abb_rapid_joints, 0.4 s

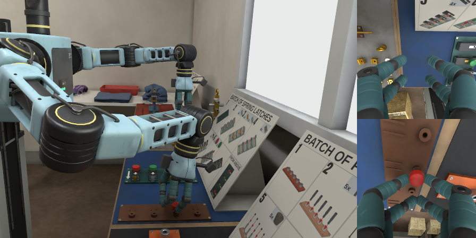R joints 58 49 -68 97 -103 101 -57, 431 -246 43, -24 -5 -97, 20 -98 0, 18, tips 18 -17 130, 19 18 131, -19 6 126, -19 -6 126. L joints 93 45 -87 94 -88 95 -40, 507 196 189, 0 -1 -100, 0 -100 1, 30, tips 19 23 131, 19 -23 131, -19 -23 131, -19 23 131. Torso joints 664. Base. Camera 371 -888 419, 11 97 -24, 99 -10 4
T_ROB_R: MoveAbsJ [57.7,49.3,-68.0,97.0,-103.1,100.9,-56.9], vmax, fine, tool0;
T_ROB_R: g_MoveTo 18.3;
T_ROB_R: Set_thumb [18.4,-17.0,130.2];
T_ROB_R: Set_index [18.6,17.6,130.7];
T_ROB_R: Set_middle [-18.6,6.2,126.1];
T_ROB_R: Set_ring [-18.6,-6.0,126.0];
T_ROB_L: MoveAbsJ [92.8,44.8,-86.6,94.0,-87.7,94.7,-40.4], vmax, fine, tool0;
T_ROB_L: g_MoveTo 29.6;
T_ROB_L: Set_thumb [18.5,23.0,131.0];
T_ROB_L: Set_index [18.6,-22.8,130.9];
T_ROB_L: Set_middle [-18.6,-23.1,131.1];
T_ROB_L: Set_ring [-18.6,22.9,130.8];
Set_torso [664.4];
Set_base [0.0,0.0,0.0];

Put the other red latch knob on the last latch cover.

T_ROB_R: MoveAbsJ [65.4,39.5,-72.9,93.3,-104.1,105.3,-71.1], vmax, fine, tool0;
T_ROB_R: g_MoveTo 3.3;
T_ROB_R: Set_thumb [18.5,-5.1,125.9];
T_ROB_R: Set_index [18.6,-1.8,122.9];
T_ROB_R: Set_middle [-18.6,-0.6,124.3];
T_ROB_R: Set_ring [-18.6,-0.6,123.6];
T_ROB_L: MoveAbsJ [92.8,44.8,-86.7,93.9,-87.7,94.7,-40.5], vmax, fine, tool0;
T_ROB_L: g_MoveTo 29.9;
T_ROB_L: Set_thumb [18.5,23.8,131.3];
T_ROB_L: Set_index [18.6,-22.9,130.8];
T_ROB_L: Set_middle [-18.6,-23.5,131.2];
Set_base [-0.1,0.0,0.0];
